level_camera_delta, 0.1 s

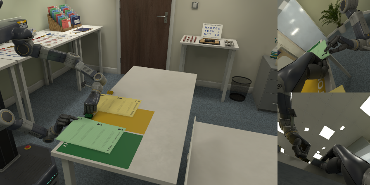R -340 722 1056, 97 -14 -19, -16 -98 -10, 0, tips 16 40 125, 18 54 126, 6 45 63, -10 42 56, -22 41 51. L -278 733 1123, -5 97 -25, 25 26 93, 0, tips 34 -65 102, 20 -42 63, 5 -41 57, -10 -37 59, -22 -37 54. Base. Camera 1490, 1 45 89, 100 -3 0

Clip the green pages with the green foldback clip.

R504501506500504500500t501519493i502479491m500500500r500501500l501499501 L499520501502500502500t499499500i500501500m500502509r500500500l500500501 B500500500
